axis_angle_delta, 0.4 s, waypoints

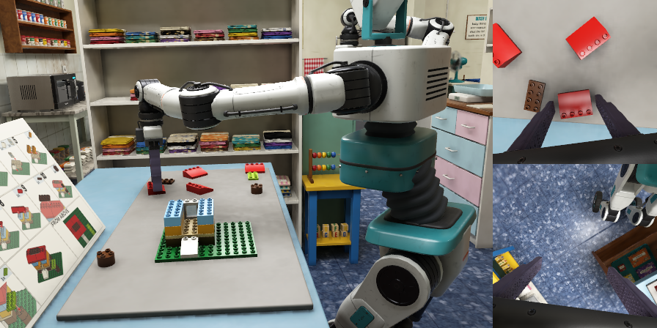R 341 -377 1080, 0 0 -100, 0 100 0, 128. L 579 341 878, 0 1 -100, -80 59 1, 80. Base. Camera -353 1082 1222, 61 -75 -25, -78 -62 -3

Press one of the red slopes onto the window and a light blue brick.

right position: 0.0 0.0 0.0
left position: 0.0 0.0 -0.7; rotation: -0.39 -0.88 -0.28 0.1
base: 0.0 0.0 0.0
